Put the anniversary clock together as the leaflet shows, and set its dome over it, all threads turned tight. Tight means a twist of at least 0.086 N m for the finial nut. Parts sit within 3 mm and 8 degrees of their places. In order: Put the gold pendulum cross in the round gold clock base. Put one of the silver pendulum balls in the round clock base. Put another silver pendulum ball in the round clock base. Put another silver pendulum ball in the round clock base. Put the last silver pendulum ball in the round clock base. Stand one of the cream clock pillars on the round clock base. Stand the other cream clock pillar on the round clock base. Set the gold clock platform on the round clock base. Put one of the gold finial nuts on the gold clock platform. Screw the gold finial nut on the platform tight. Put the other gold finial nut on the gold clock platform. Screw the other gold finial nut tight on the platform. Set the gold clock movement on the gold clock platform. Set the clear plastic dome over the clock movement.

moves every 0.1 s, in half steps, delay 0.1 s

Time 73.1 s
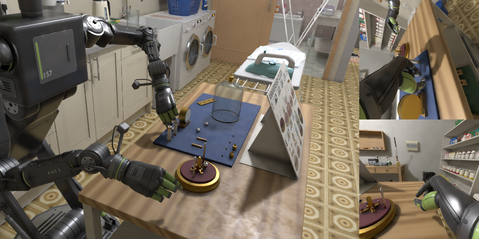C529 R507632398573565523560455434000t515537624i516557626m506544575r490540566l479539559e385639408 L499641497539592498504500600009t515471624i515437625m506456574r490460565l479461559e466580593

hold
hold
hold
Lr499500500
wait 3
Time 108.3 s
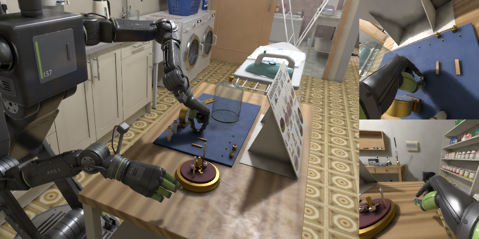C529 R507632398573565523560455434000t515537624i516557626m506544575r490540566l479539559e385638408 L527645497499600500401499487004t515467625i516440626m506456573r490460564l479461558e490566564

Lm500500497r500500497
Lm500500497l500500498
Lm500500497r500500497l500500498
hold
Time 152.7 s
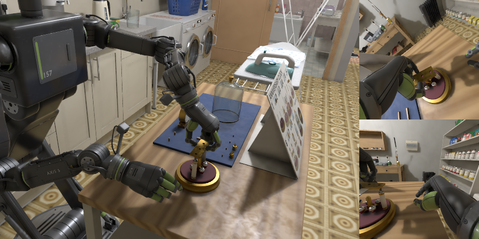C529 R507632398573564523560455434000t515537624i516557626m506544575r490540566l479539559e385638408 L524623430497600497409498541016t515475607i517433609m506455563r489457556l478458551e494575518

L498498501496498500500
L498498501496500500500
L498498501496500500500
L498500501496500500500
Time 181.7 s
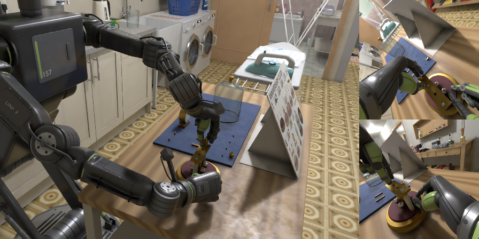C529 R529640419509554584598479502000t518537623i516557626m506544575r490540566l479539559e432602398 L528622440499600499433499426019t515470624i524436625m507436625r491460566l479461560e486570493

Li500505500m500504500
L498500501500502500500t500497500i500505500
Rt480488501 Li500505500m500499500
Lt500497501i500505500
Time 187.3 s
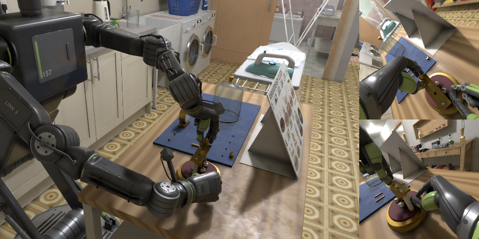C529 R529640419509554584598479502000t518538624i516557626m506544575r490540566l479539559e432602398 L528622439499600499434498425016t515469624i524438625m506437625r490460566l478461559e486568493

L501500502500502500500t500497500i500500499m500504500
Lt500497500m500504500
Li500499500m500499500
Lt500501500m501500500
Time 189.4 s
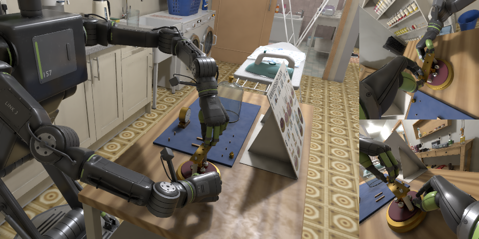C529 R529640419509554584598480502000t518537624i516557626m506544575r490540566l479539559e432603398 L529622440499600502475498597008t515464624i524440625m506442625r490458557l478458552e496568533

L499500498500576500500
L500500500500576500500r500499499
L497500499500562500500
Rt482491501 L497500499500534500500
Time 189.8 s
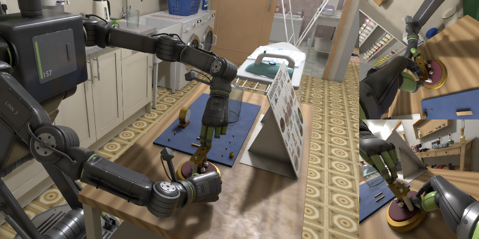C529 R529640419509554584598480502000t518537624i516557626m506544575r490540566l479539559e432603398 L529622440500600501529499596008t516464624i524440625m506442625r490457556l478458551e495573523

hold
hold
Rt481491500
Lt500495499i499502500m500502499
L497500499502498499500t500499500i500501500m500501500
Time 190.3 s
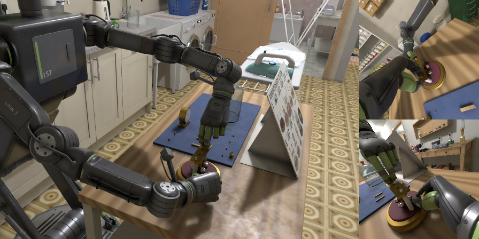C529 R529640419509554584598480502000t518538624i516557626m506544575r490540566l479539559e432603398 L529622440500600501538499593008t515464624i524440625m506442625r490457556l478458551e495573518

L500500500502484499500t500502500i500498500m500498500e504492514
L500500500500458500500t500503500i500496500m500496500
L500500500499436498500i500496500
L499500503499428498500i500499500
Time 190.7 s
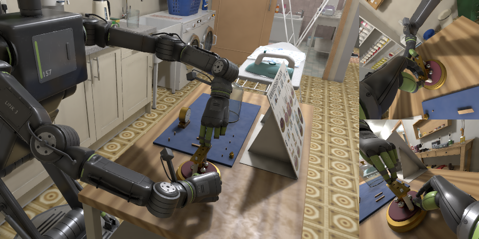C529 R529640419509554584598479502000t518538624i516557626m506544575r490540566l479539559e432602398 L529622440500600502523498597012t515467624i524438625m506441625r490457556l478458551e495572523

L498496501498426501500m500497500r500501501l500500501e503472545
L499498498498424501500t500501500r500502504l500501504
L499498498498424501500t500502500i500499500r500501503l500501503
L499498498498424501500r500502506l501502505e501484497
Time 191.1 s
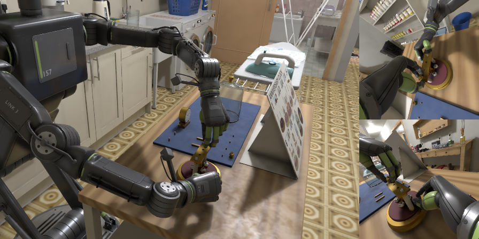C529 R529640419509554584598480502000t518538624i516557626m506544575r490540566l479539559e432602398 L529622440500600502469498595016t515468624i524437625m506437625r490458557l478459552e496567533

Rt481489500 L500498500498420501500t500502500r500501505
L499498498500416500500l501501504
L499496498499408498500r500500502
L499498498499404498500r500500502
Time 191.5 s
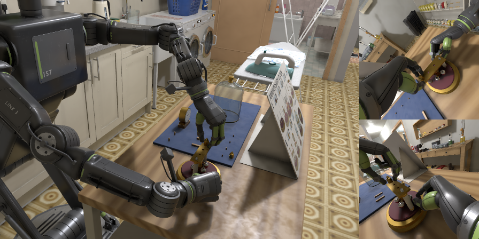C529 R529640419509554584598479502000t518538624i516557626m506544575r490540566l479539559e432602398 L529622440498600501421498561019t515470624i524436625m506436625r490460563l479461557e496564530

L499498498498400501500r500500502l500500501e490498420
L499498498498400501500l500500501
Rt481488500 L499498498500400500500
L497500499500400500500
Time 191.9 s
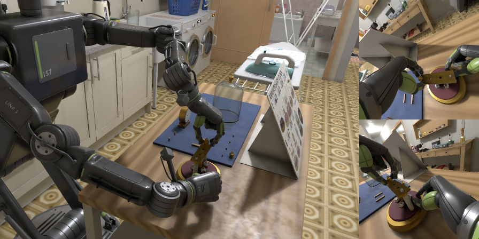C529 R529640419509554584598479502000t518538624i516557626m506544575r490540566l479539559e432602398 L529622440499600499400499493019t515470624i524436625m506436625r490460565l478461559e494564515

L496500500501408502500e464508408
L496500500501420502500
L498498501500448500500
hold
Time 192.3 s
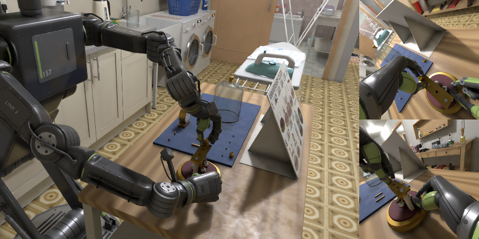C529 R529640419509554584598479502000t518538624i516557626m506544575r490540566l479539559e432602398 L529622439499600499427499431019t515470624i524436625m506436625r490459566l478461559e487566495

Rt481487500 L499500503
hold
L498500501500500500500t500498500i500502500m500503500
Lt500496500i500504500m500505500
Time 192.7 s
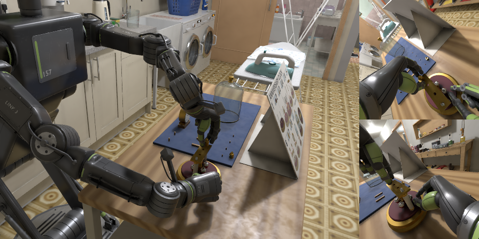C529 R529640419509554584598479502000t518538624i516557626m506544575r490540566l479539559e432602398 L528622439499600499433499426019t515470624i524436625m506436625r490459566l478461559e486567493

L501498502500498500500
L501498502t500497500i500504500m500505500
Rt481487500 L500498500500502500500t500497500i500504500m500499500
Lt500497500i500504500
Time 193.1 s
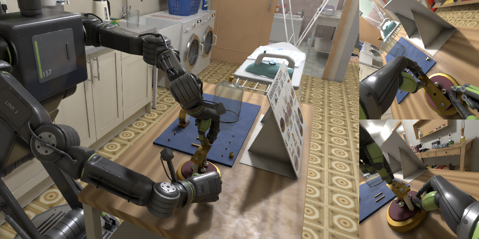C529 R529640419509554584598479502000t518538624i516557626m506544575r490540566l479539559e432602398 L529622440499600499434499425012t515467624i524440625m506440626r490459566l478461559e486567493

Lt500499500i500501500
Lt500498499i499501499m500505498
Lt500495498i499502499r500500497l501500498
L499500503500502500500m500505499
L498500501500524500500t501494498i499503499r500500497l501500497
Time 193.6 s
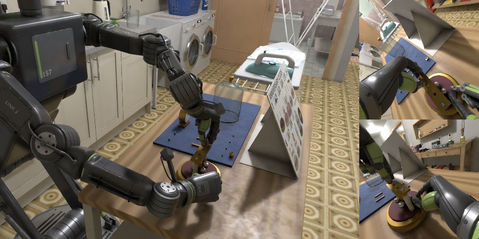C529 R529640419509554584598479502000t518537624i516557626m506544575r490540566l479539559e432602398 L529622439499600499433499426009t515465624i524441625m506441625r490459564l479461558e486567493

L500500500500552500500t501494498r500500497l501500497
L501500502501576502500m500504499e533488571
Rt481488500 L501500502501590502500t500494498i500504499r500500497l500500498
L498500501500596500500r500500497l500500498
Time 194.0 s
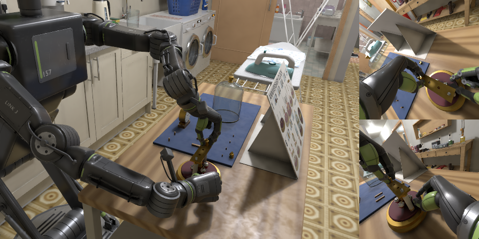C529 R529640419509554584598479502000t518538624i516557626m506544575r490540566l479539559e432602398 L529622439499600500408499461009t516465624i523442625m506441625r490460561l479461555e491565503

L498500501500598500500t499493498l500500498e524490591
L498500501501600502500t499492498m499504498r500499497l500499498
Rt481489501 L500500500501598502500t499491498m499505498
L500502500500594500500l500499499
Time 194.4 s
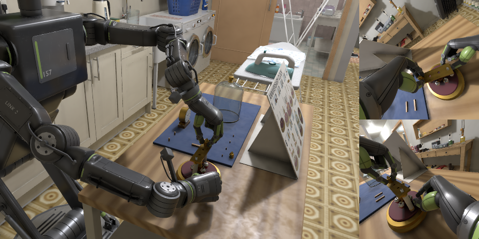C529 R529640419509554584598479502000t518537624i516557626m506544575r490540566l479539559e432602398 L528622440499600501406498534008t516465624i524442625m506442625r490459558l479460553e496564522

L501502502500590500500t499491497r499499499l500499499e504496549
L501502502500584500500
L501500502500578500500
L500502500501574502500i499504499r500499499l500499499
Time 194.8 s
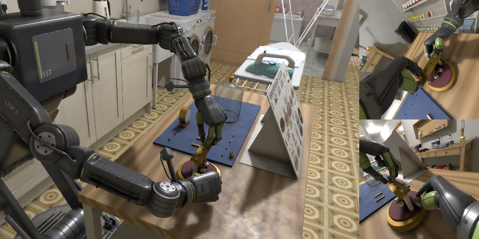C529 R529640419509554584598479502000t518538625i516557626m506544575r490540566l479539559e432602398 L528622440499600502446498584007t516464624i524442625m506442625r490458557l478459552e496564532

L502502499501576502500
L500500500500576500500
L500500500500578500500
Rt482487499 L500502500500576500500
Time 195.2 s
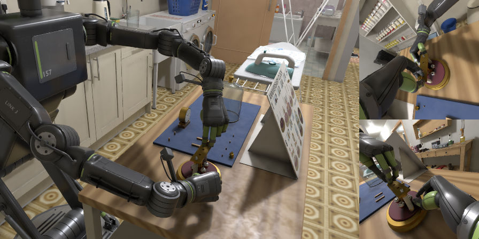C529 R529640419509554584598479502000t518538625i516557626m506544575r490540566l479539559e432602398 L529622440500600501500499600007t516464624i524443625m506442625r490458556l478458551e496570530

L498502501500566500500
L498500501502538499500
L497500499502514499500
hold
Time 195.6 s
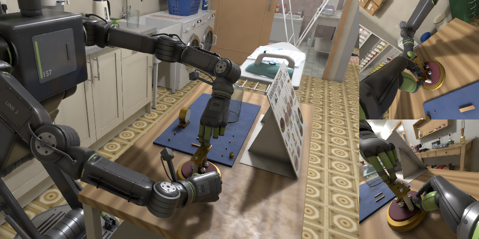C529 R529640419509554584598479502000t518537624i516557626m506544575r490540566l479539559e432602398 L529622440500600501537499593007t516465624i524443625m506442625r490458556l478458551e495573519

L498500501
Lt499494498i499502499m500503498
Rt482489501 L500500500500498500500t500499500i500501500m500501500
L500500500500488500500t500502500i500498500m500499500
L500500500500464500500t500504500i500496500m500496500
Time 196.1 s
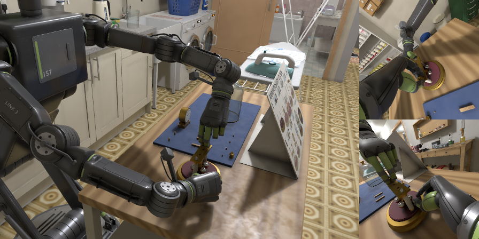C529 R529640419509554584598479502000t518537624i516557626m506544575r490540566l479539559e432602398 L529622440500600501536499593008t516465624i524443625m506441625r490458556l478458551e495573519

L500500500500440500500i500496500m500496500
L501498502499428498500e508482556
L498498501499424498500i500497500m500497500r500500501l500500501
L497498499498424501500i500497500r500501502l500501502
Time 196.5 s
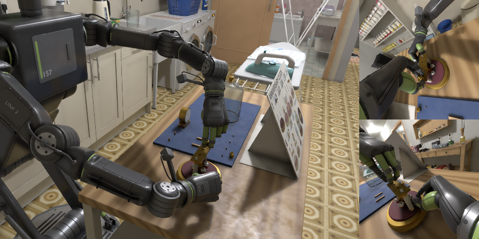C529 R529640419509554584598479502000t518538624i516557626m506544575r490540566l479539559e432602398 L529623440501600502492498600016t516469624i524439625m506438625r490458556l478458551e496571529

L499498498498426501500m500499500
L499498498498426501500t500501500r500503503l500501503
L499498498498422501500t499501501r500501506l501502505
L499498498498416501500m501500500l501501503
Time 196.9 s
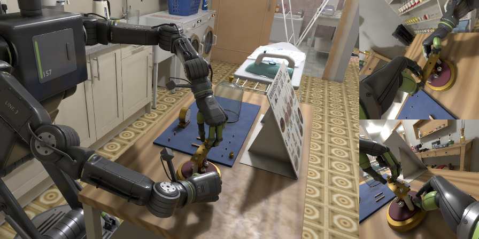C529 R529640419509554584598479502000t518538624i516557626m506544575r490540566l479539559e432602398 L529623440499600501441498580018t516469624i524436625m506436625r490460559l478459554e496565533

Rt481488501 L502498499499408498500t499501501r500500504l500499503
L501496497499404498500r500500502l500500502
L499498498500402500500r500500502
Rt481488500 L499498498498400501500r500500502l501500501
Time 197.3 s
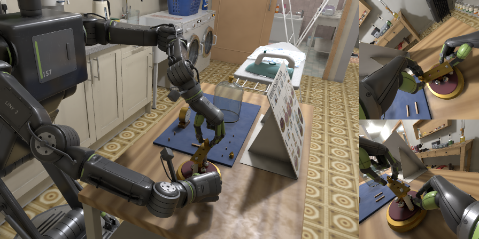C529 R529640419509554584598479502000t518538625i516557626m506544575r490540566l479539559e432602398 L529622440499600500403499525019t515470625i524436625m506436625r490460564l478460558e496564524

L499498498500398500500l501500501e477504407
Rt481487500 L498500501500400500500r500500501
L496500500500406500500
Rt481487500 L497500502501418502500l500501501
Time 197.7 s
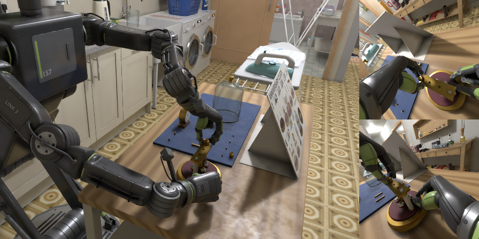C529 R529640419509554584598479502000t518539625i516557626m506544575r490540566l479539559e432602398 L529622440500600499412499452019t515470625i524436625m507436625r490460566l479460559e492565505

L497498502501444502500
L498500501500476500500
Rt481486500
hold
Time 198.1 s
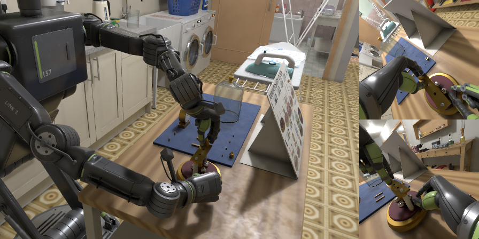C529 R529640419509554584598479502000t518538625i516557626m506544575r490540566l479539559e432602398 L529622440499600499433499425019t515470625i524436625m507436625r490460566l479461560e486568493

Lt500498500m500501500
Rt481486500 L498500501500500500500t500494500i500504500m500505500
L498498501500498500500
L500498500t500494500i500504500m500505500
Lt500494500i500505500m500506500
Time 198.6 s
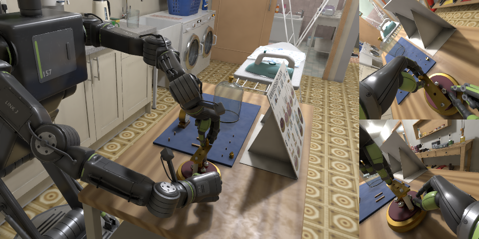C529 R529640419509554584598479502000t518538624i516557626m506544575r490540566l479539559e432602398 L528622440500600499434499425012t515466625i524439625m507440626r490460566l479461560e486568493

L501500502500502500500t500499499i500505500m500501499
Rt481487500 Lt501496499i499501500m500502499
Lt501491497i499502499m499504498r500500499l500500499
Lt502487496i499503498m499505498r500500497l501500497
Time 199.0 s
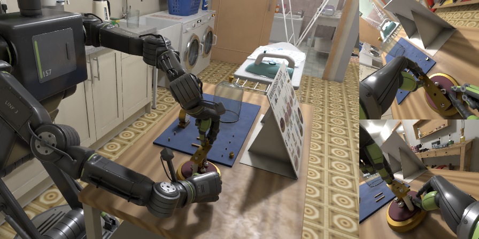C529 R529640419509554584598479502000t518537624i516557626m506544575r490540566l479539559e432602398 L529622440499600499433499426009t515466625i524441626m507441626r490460566l479461560e486568493

Lt501490496i499503498m500504498
L499498503500518500500t501491497m500504498r500500497e511492519
L499498503500546500500r500500497l501499497
L499498503501572502500
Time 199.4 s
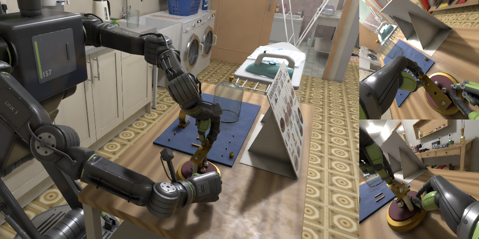C529 R529640419509554584598479502000t518537624i516557626m506544575r490540566l479539559e432602398 L528623439499600499426499433008t515464624i523440625m506442625r490460563l479461557e487567495

L501498502501588502500e532486586
L500498500500596500500r500500497l500500498
L500500500500598500500t499491498i500505499l500500498
L500500500500598500500t499492498i500504499l500500498e517494588
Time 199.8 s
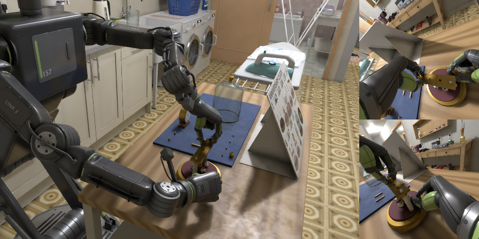C529 R529640419509554584598479502000t518537624i516557626m506544575r490540566l479539559e432602398 L528623440499600500400499494008t516464624i523440625m506442625r490460560l479460554e494565512

Rt481488500 L499500498501598502500r500499498l500499498
L499500498501596502500t499491497
L499500498500592500500t500492497e503502552
L499500498500586500500t500491497r499498499l500499499
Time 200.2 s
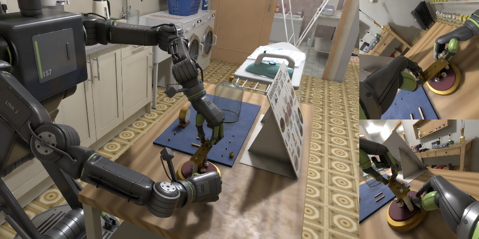C529 R529640419509554584598479502000t518537624i516557626m506544575r490540566l479539559e432602398 L528623440499600502421498561007t515463624i524441625m506441625r491459557l479459552e496564528

L501500497500580500500
L501500497500576500500t500490497i499504499m500505498
L502500499500576500500t501488497i499504499m500505498r500499499
Rt482489500 L500500500500576500500t501488496
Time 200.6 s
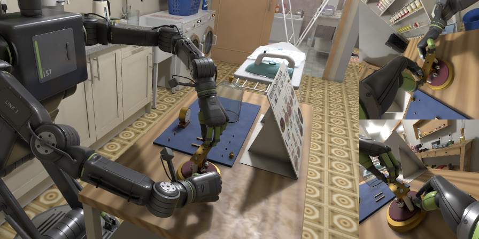C529 R529640419509554584598479502000t518537624i516557626m506544575r490540566l479539559e432602398 L529622440500600502469498595007t515464624i524441625m506442625r490458556l478458551e496567533

L500500500500576500500t500488496
L499502498501578502500
L499502498501572502500
L497500499500546500500
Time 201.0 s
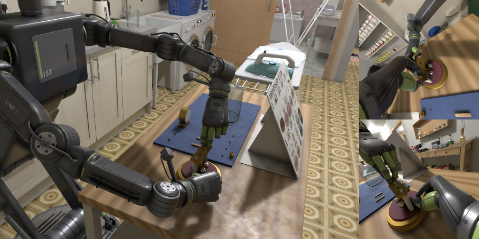C529 R529640419509554584598479502000t518537624i516557626m506544575r490540566l479539559e432602398 L529623440500600501525499597007t515464624i524441625m506442625r490457556l478458551e495572524

hold
Rt481490500
hold
Lt499491498m500504499
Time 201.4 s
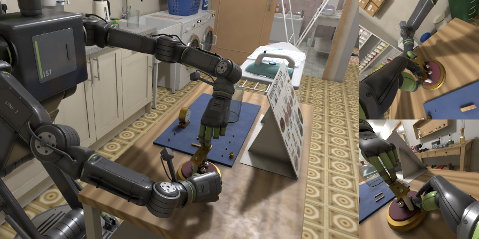C529 R529640419509554584598479502000t518537624i516557626m506544575r490540566l479539559e432602398 L529623440500600500537500593007t515464624i524441625m506442625r490457556l478458551e495573518

Lt500497499i500501499m500501499
L500500500502494499500t500501500i500499500m500499500
L500500500502468499500t500503500i500496500m500497500
L500500500500442500500t500505499i500494500m500495500
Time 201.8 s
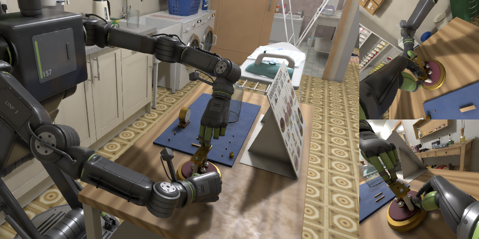C529 R529640419509554584598479502000t518538624i516557626m506544575r490540566l479539559e432602398 L529623440500600501533499594010t515465625i524440625m506441625r490457556l478458551e495573519

L499500503498430501500t500503500e508484560
L501498502499426498500i500497501m500497500
L500498500499424498500
L497498499498426501500t500501500i500501500r500500501
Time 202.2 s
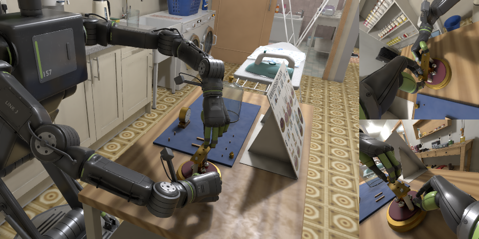C529 R529640419509554584598479502000t518538624i516557626m506544575r490540566l479539559e432602398 L529623440500600502481498598018t515469625i524435625m506437625r490457556l478458551e496569531

L497500499498424501500i500501500r500501501l500501501e500486504
L499500498498420501500r500501502
L501498497498418501500l500501501
L502498499500412500500l500500501
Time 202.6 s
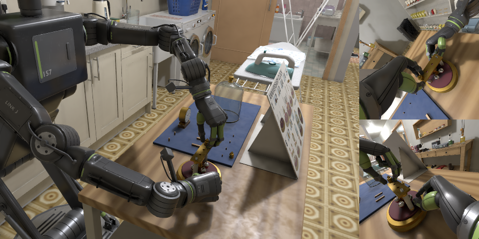C529 R529640419509554584598479502000t518538624i516557626m506544575r490540566l479539559e432602398 L529623440499600501431498572018t515470625i524437625m506437625r490458557l478459552e496566532

L499498498500406500500r500500501l501500501e497492439
L499498498499400498500r500501504l501500502
L499498498499400498500r500501504l500500502
Rt481488500 L497498499498400501500r500501504l500501505e481504405
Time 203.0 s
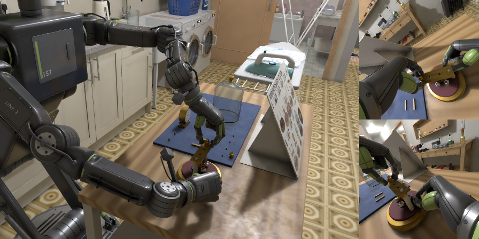C529 R529640419509554584598479502000t518538624i516557626m506544575r490540566l479539559e432602398 L529623440499600500400499510018t515470625i524437625m506437625r490459560l479459553e496564521

L498498501498400501500r500500504
L498498501500404500500m500499500r500501503l501501504
L496500500501414502500r500500502
L496500500501438502500r500500502
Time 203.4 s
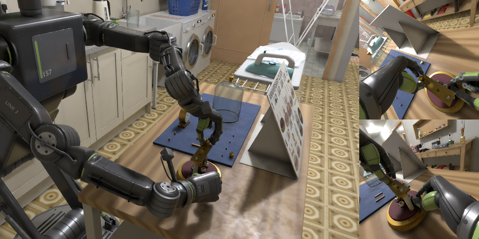C529 R529640419509554584598479502000t518538624i516557626m506544575r490540566l479539559e432602398 L529622440499600499419499441019t515470625i524437625m506436625r490460565l479461558e490566502

L498500501500470500500l500500501
L499500503
Rt481488501
hold
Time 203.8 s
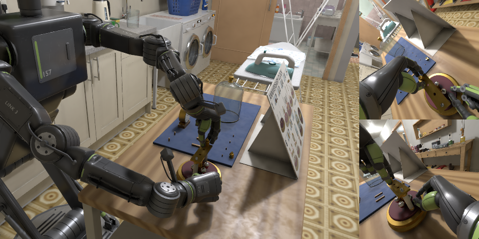C529 R529640419509554584598479502000t518538624i516557626m506544575r490540566l479539559e432602398 L529623440499600499433499425019t515470625i524437625m506436625r490460566l479461559e486568493

Lt500494500i500505500m500505500
Rt481487500 L500498500500498500500
Li500505500
L500498500500500500500t500495500i500506500m500505500
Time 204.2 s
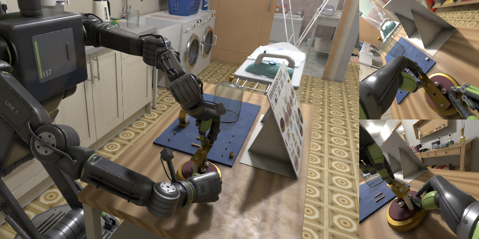C529 R529640419509554584598479502000t518539624i516557626m506544575r490540566l479539559e432602398 L529622439499600499434499425011t515466625i524440626m506440625r490460566l479461559e486568493

L501498502500502500500t501500500i500501500m500505500
Rt481487500 Lt501497499i499502499m500501500
Lt501493497i499503498m500501498r500500499
Rt481486500 L498500501t501489497i499505499m500502498r500500497l500500497
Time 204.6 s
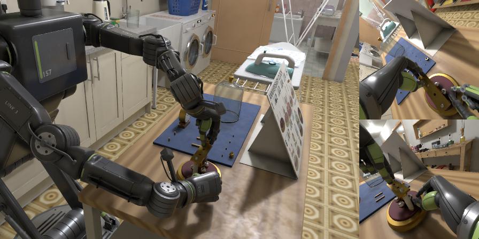C529 R529640419509554584598479502000t518538624i516557626m506544575r490540566l479539559e432602398 L529622440499600499433499426009t515466625i524441626m506441626r490460566l479461559e486568493

Li499504499l501500497
Li499505499r500500497
Li499505498m500504498r500500497l501499498
Ll500500498
Lt501491497r500500497l500500498
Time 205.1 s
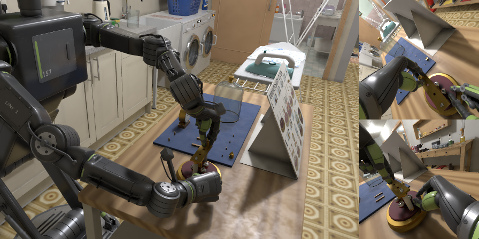C529 R529640419509554584598479502000t518538624i516557626m506544575r490540566l479539559e432602398 L529622439499600499433499426008t515464625i524442626m506441625r490460562l479460556e486568493

L500498504r500500497l500500498
Lt501490497l500499498
Lr500499497l500499498
Lt501488496i498506498l500499498
